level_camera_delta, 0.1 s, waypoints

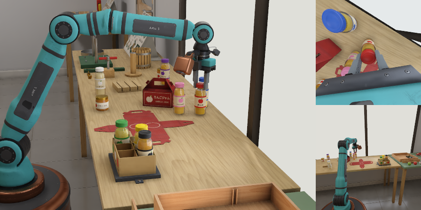R 180 529 1885, 0 100 0, 79 1 -61, 39. Base. Camera 656, 0 31 95, 100 0 0

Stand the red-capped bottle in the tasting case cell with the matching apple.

R500432490500500500490 B500500500
